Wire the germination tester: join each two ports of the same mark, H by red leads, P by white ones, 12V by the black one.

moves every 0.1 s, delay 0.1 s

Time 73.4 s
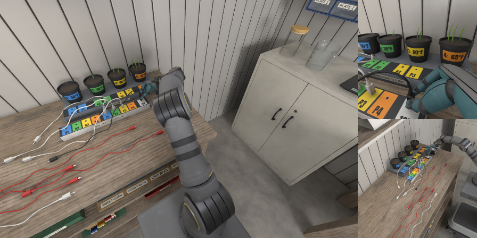C549 R453629402439569463450502587002t511528605i514547606m506538553e495573324 E470549

Rt501522492i502479491
Rt502524490i501477489
hold
Rt503523491
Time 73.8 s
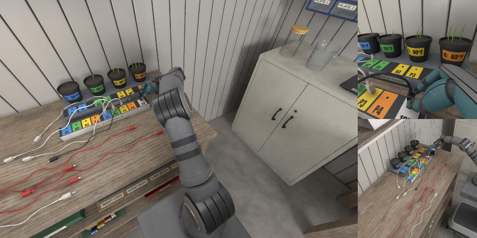C548 R454629402439569462450502587001t510529605i514547606m506538553e495573324 E470549

hold
R499504500t503522492i503478490
R499505500t503521492i503479491
R499507499t503520492i503480491
R499508500t502520493
R499509500t502519493i503481491
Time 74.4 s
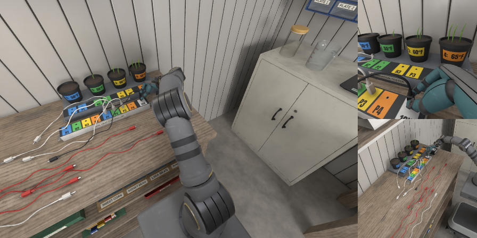C548 R453629402438569463450502587001t510529605i514547606m506538553e495573324 E470549

R500509500i503481492
Rt501519493i503482492
hold
R499506500
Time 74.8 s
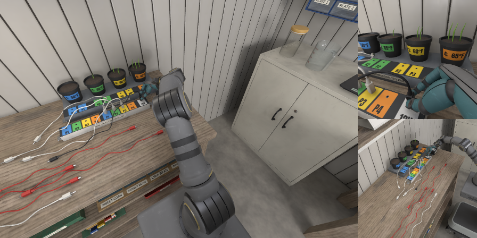C548 R453630402438569463450502587001t511528605i515547606m506538553e495573324 E470549

R499504500
hold
hold
R499503501t500518494i501483493
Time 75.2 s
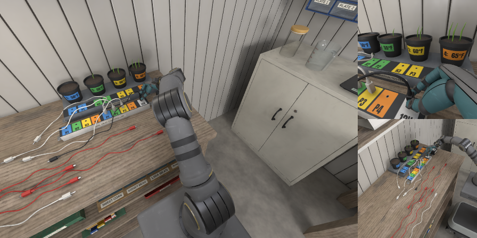C548 R453629402438569463450502587001t511528605i515546606m506538553e495573324 E470549

R500502500t500509497i500492497
R500499500501499499500t500499500i499500500
R499497499506499491500i499501500
R498494499512499483500t500498500i500501500
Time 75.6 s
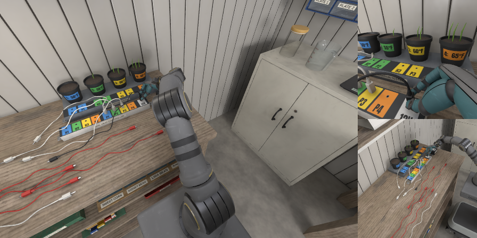C549 R454629401439570463450502586003t511527605i515548606m506538553e495572324 E470549

R497491498516500476500t500498500i500502500
R497488497518500473500t500497500i500503500
R496487497518500471500t501494499i499508499m500499504e480485468
R496486497518500472500t501496500i498507499m500500505
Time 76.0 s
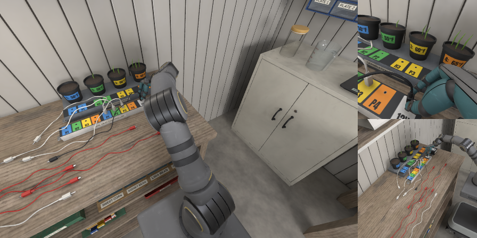C549 R453628401459588475450501586007t511524605i515550606m506538553e491568317 E470549

R497489498514500480500t502499500i498505499m500500505
Rt501501500m500500505
R501497500503500495500i499500500m500499504
hold
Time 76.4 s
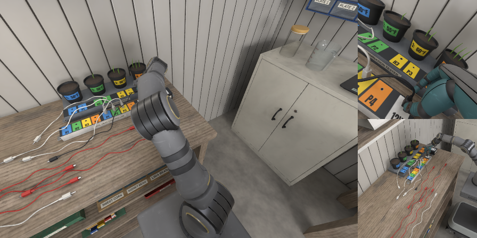C549 R453625401478597488450500586012t512522605i513556605m506537559e487565309 E470549

R500500501
Rm500500501
hold
Rt500503500i500496500
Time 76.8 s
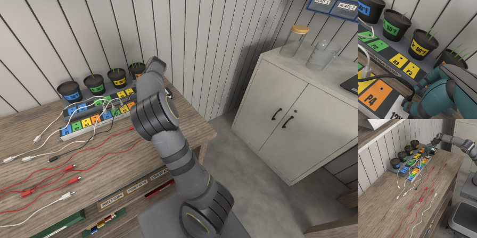C549 R453625401480597488450500586011t512523605i513556606m506536561e486565309 E470549

R500500500t500505500i500494500
R499500499t500505500
Rt500505500i500494500
Rt500505500i501494500
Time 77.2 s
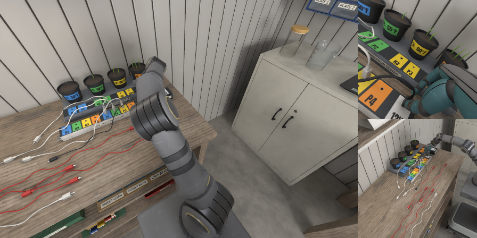C549 R453625401480597488450500586004t512527605i513551606m506536562e486565309 E470549

R500501500t500505500i501494500
Rt500505500i501493499
R501503501t500503499i500496499
R501505501t501506498i501492497m500500499
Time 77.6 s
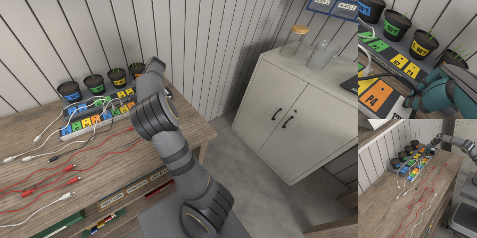C549 R453625400479597488450500586000t512530605i514546606m506536562e486565309 E470549

Rt501507497m500500497
Rt501509497i502491497
Rm500500497
Rm500500497
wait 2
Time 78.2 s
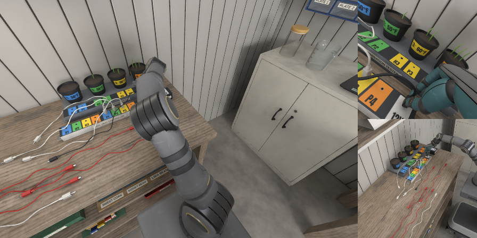C548 R453625401479597488450500586000t513530605i515545606m506537557e486565309 E470549

R500502500m500500498
hold
R501502501
Rm500501499
R502505502
R502507502
R501510501
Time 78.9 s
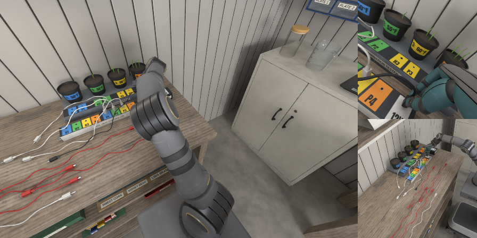C549 R453625401479597488450500586000t513530605i515545606m506537555e486565309 E470549

R500512501
R499515500
R499517500
R499518500
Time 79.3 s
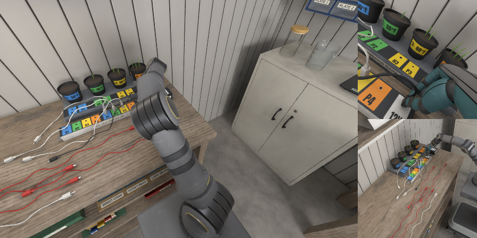C548 R453626402479597489450499587000t513530604i515545606m506537555e486565310 E470549

R499515500
hold
hold
R499510500
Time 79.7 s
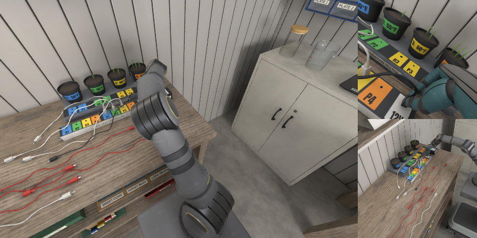C548 R453627402479597489450499587000t514530605i515545606m506537555e486565311 E470549

R500505500
hold
R500505500
hold
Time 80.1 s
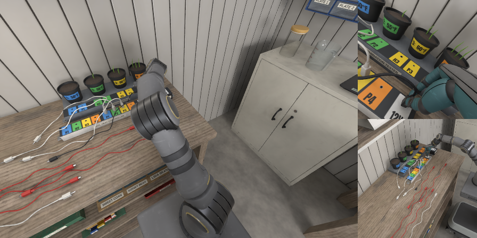C548 R453626402479597488450500586000t514530605i515545606m506537555e486565310 E470549

hold
R500502500t500507498i500494498
R500500500500499500500t500502499i500498499
R501499500t500499500i500501500
Rt500499500
R501499500500500500500t500498500i500502500
R501497499t500497500i500502500
